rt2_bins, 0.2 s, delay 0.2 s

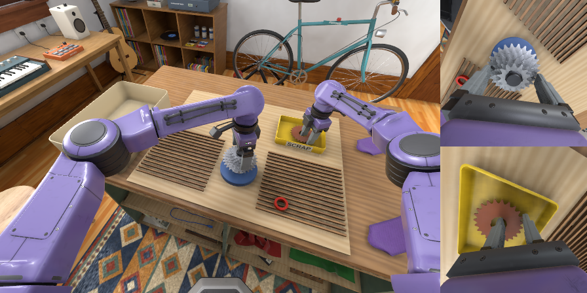R 661 -359 856, 0 0 -100, -97 -23 0, 39. L 518 -69 932, 0 0 -100, 98 19 0, 94. Base. Head 0 50. Camera 128 0 1432, 64 0 -77, 0 -100 0

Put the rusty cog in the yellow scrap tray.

0 128 128 128 128 128 128 119 128 148 139 128 128 128 0 128 128 128 128 128
